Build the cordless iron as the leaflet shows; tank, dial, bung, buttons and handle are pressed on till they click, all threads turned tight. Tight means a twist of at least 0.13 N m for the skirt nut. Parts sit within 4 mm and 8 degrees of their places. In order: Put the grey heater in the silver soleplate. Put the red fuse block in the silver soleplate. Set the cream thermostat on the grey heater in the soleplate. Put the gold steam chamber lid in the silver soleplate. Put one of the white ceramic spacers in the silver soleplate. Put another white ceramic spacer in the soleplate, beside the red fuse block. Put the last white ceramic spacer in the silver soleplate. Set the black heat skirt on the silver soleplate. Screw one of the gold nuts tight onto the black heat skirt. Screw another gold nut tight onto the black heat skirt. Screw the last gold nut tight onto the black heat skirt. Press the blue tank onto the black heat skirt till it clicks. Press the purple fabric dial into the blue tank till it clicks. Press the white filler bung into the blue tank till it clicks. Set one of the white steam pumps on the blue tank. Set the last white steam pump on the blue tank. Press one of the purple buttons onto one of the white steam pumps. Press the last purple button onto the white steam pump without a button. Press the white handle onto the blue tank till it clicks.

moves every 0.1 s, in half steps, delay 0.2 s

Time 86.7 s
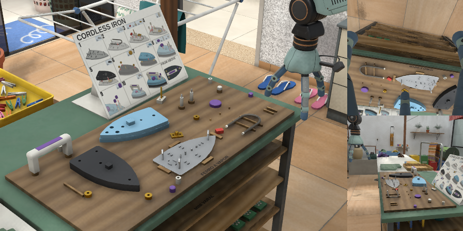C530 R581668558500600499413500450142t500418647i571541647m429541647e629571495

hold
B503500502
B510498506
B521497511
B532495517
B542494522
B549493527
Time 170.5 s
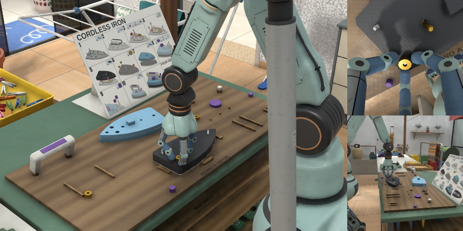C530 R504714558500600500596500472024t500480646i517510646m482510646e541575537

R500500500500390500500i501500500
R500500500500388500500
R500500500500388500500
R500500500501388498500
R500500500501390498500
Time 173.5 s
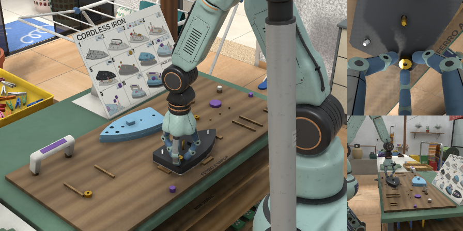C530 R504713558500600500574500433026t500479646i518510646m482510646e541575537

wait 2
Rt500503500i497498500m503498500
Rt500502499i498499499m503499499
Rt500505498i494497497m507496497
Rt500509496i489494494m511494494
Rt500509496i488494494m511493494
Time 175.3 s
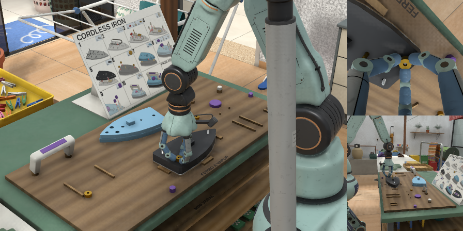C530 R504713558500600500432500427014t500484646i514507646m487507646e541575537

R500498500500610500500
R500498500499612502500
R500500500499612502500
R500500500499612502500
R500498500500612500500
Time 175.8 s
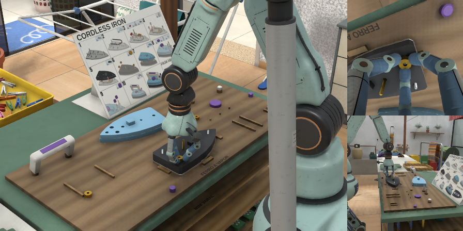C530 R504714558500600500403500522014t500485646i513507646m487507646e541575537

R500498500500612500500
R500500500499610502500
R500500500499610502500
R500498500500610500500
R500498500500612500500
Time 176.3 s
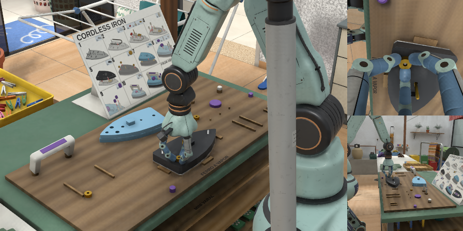C530 R504714558500600500461500592014t500485646i513507646m487507646e541575537

R500500500499612502500
R500500500499612502500
R500498500500612500500
R500498500500610500500i488495494m511492494
R500500500500612500500
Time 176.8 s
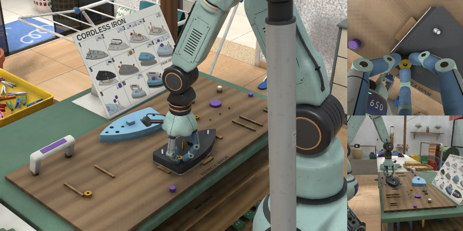C530 R504714558500600500560500580014t500485646i514507646m487507646e541575537

R500500500500612500500
R500498500500612500500
R500498500500586500500t500505498i494497497m506496497
R500500500500542500500t500500499i500499500m501500500
Rt500498500i502501500m498501500
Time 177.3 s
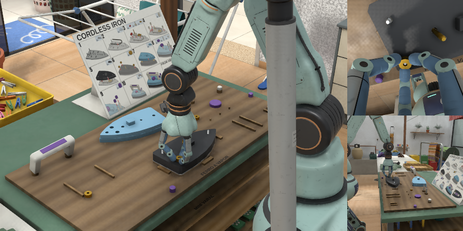C530 R504714558500600500598500481014t500484646i513507646m487507646e541575537

Rt500496500i503502500m497502500
hold
Rt500498500
Rt500499500i502501500m498501500
Rm498501500
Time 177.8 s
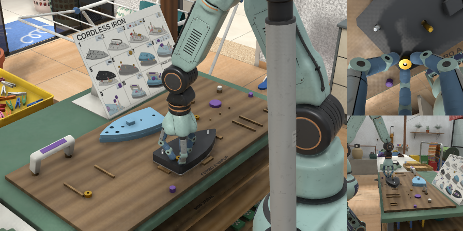C530 R504714558500600500596500471022t500480646i517509646m484509646e541575537

R500500500500476500500t500499500i501501500
R500500500500432500500i501501501
R500500500500400500500t500499501
R500500500500388500500
R500500500500388500500m499501500
R500500500500390500500
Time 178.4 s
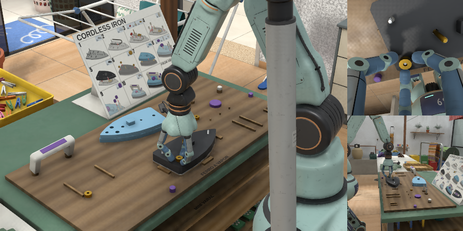C530 R504714558500600500599500514026t500479646i518510647m482510646e541575537

R500500500500388500500
R500500500500388500500
R500500500500388500500
R500500500500388500500
R500500500501388498500
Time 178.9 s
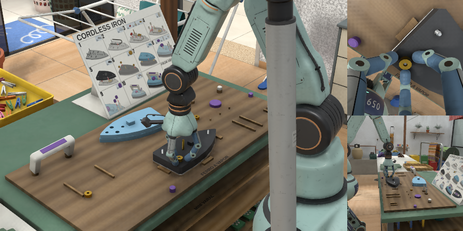C530 R504714558500600500528500596027t500479647i519510647m481511646e541575537

R500500500501390498500
R500500500500390500500
R500500500500390500500
R500500500500388500500
R500500500500388500500
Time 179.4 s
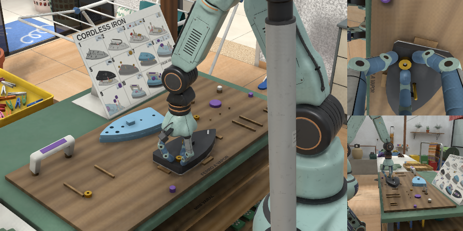C530 R504714558500600500431500572027t500479647i519510647m481511646e541575537

R500500500501388498500
R500500500501390498500
R500500500500388500500
R500500500500388500500
R500500500500388500500
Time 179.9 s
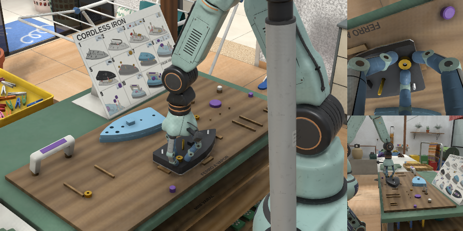C530 R504714558500600500401500487027t500479647i519510647m481511646e541575537

R500500500500388500500
R500500500501388498500
R500500500503388499500
R500500500500388500500
R500500500500390500500
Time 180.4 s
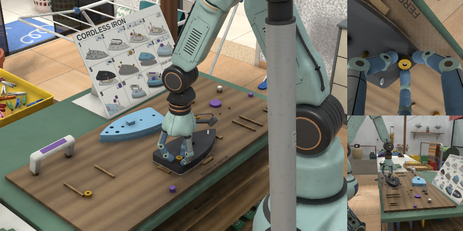C530 R504714558500600500462500408027t500479647i519510647m481511646e541575537

R500500500500388500500
R500500500500388500500
R500500500500414500500
R502500501500460500500
R502500501500490500500
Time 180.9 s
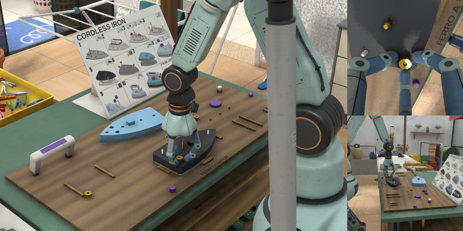C530 R504714558500600500561500421027t500479647i519510647m481511646e541575537

hold
hold
Rt500506500i495497500m504498501
hold
Rm504497500
Rt500503499i497499499m503498499
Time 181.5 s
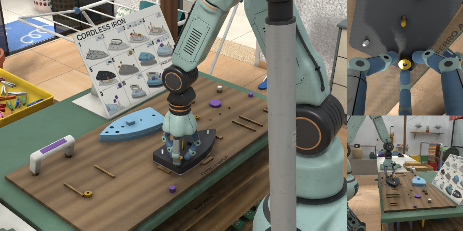C530 R504714558500600500574500433025t500480647i518510647m482511647e541575537

R500500500500524500500t500502499m502498499
R498500499500568500500
R498500499500602500500m503498500
R501500498500610500500i498499500
R501500498500612500500m502499500
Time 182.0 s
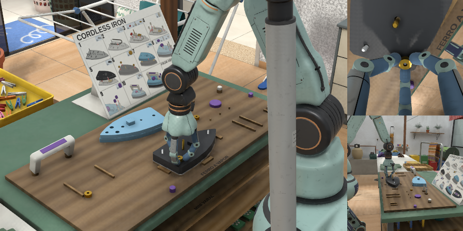C530 R504714558500600500557500418017t500484647i514508647m485508647e541575537

R500500500500612500500t500502499i496499499
R500500500500612500500t500503499m501498499
R500500500500610500500
R500500500499612502500
R500500500499612502500t500504499i497499499m502497498
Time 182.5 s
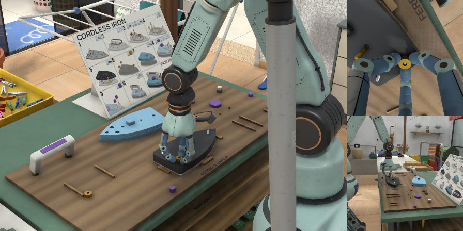C530 R504714558500600500458500409016t500484647i514508647m487509647e541575537

R500500500500612500500
R500500500500612500500i496499499
R500500500500612500500
R500500500499612502500t500504498i496498498m502496498
R500500500499610502500
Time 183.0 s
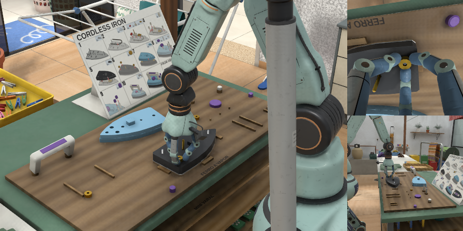C530 R504714558500600500400500502016t500484647i513508647m486509647e541575537

R500500500499610502500m503496498
R500500500500614500500
R500500500500612500500
R500500500499612502500m504496498
R500500500499612502500
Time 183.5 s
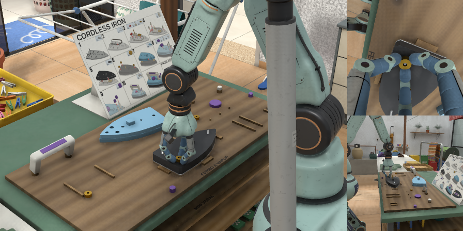C530 R504714558500600500442500582016t500485647i513508647m486508647e541575537

R500500500500612500500t500504498i496497498
R498500499500610500500m504495498
R500500500499612502500
R500500500499612502500m505495498
R500500500500610500500
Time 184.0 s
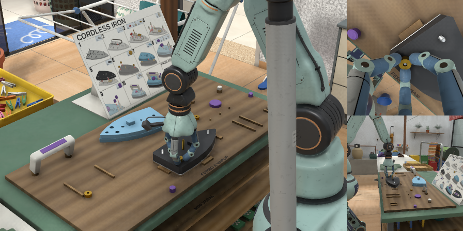C530 R504714558500600500541500591015t500485647i513508647m486508647e541575537

R498500499500610500500i496497497
R498500499500612500500
R500500500500612500500
R500500500500588500500t500497498i501500498m499499498
R500498500500544500500t500496498i502501498m498499498
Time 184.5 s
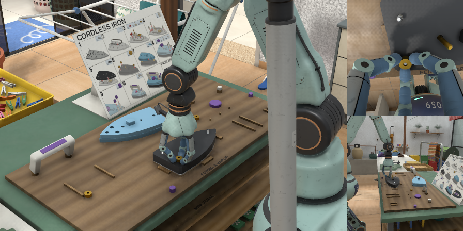C530 R504714558500600500600500500015t500485647i514508646m486508647e541575537

Rt500496498i503502498m497500498
Rt500496501m497501499
R500500500500474500500i503502502m497502501
R500502500500430500500m498503501
R500502500500400500500t500500501
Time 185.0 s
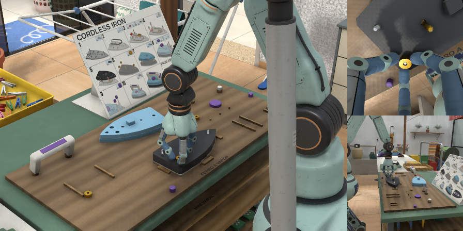C530 R504714558500600500596500473023t500479645i517509644m483508645e541575537

R500500500500388500500m499502501
R500498500500388500500
R500500500500388500500
R500500500500388500500
R500500500500390500500
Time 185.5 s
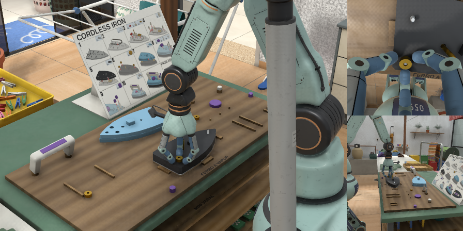C530 R504714558500600500585500553027t500479647i519510647m482511646e541575537

R500500500500388500500
R500500500500388500500
R500500500501390498500
R500500500501388498500
R500500500500388500500
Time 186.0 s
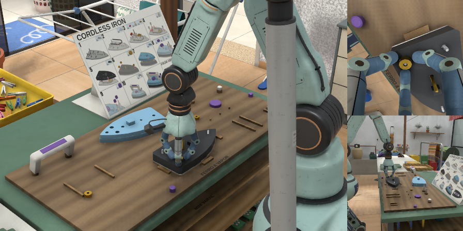C530 R504714558500600500497500600027t500479647i519510647m481511647e541575537

R500500500500388500500
R500500500500388500500
R500500500500390500500
R500500500500390500500
R500500500501388498500
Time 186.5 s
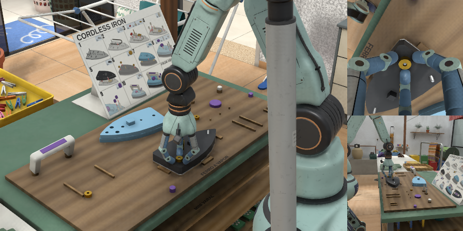C530 R504714558500600500407500538027t500479647i519510647m481511647e541575537

R500500500501390498500
R500500500500390500500
R500500500500388500500
R500500500500388500500
R500500500500388500500
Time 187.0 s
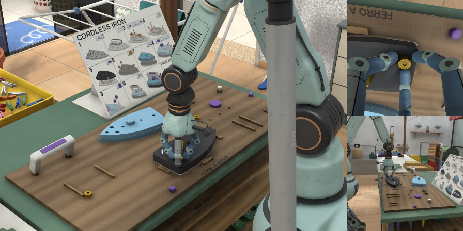C530 R504714558500600500415500448027t500479647i519510647m481511647e541575537

R500500500502390501500
R500500500502388501500
R500500500501388498500
R500500500501390498500
R500500500500390500500
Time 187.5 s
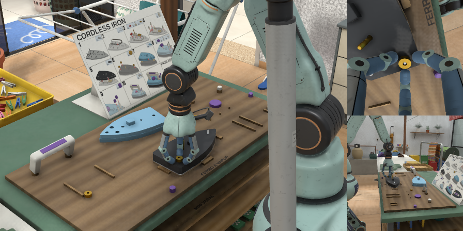C530 R504714558500600500513500401027t500479647i519510647m481511647e541575537

R500500500500412500500
R502500501500458500500
hold
R500500500
hold
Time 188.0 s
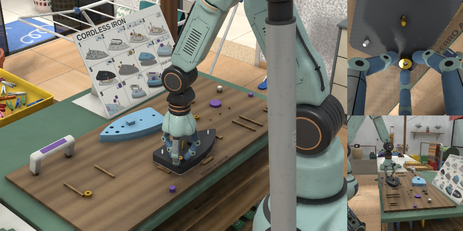C530 R504714558500600500575500433027t500479647i519510647m481511647e541575537

Rt500505500i496498500m504497500
hold
Rt500505500i496498500m505497500
Rt500502499i498499499m503499499
Rt500505498i494497497m506497497
Rt500506497i492496496m507496496
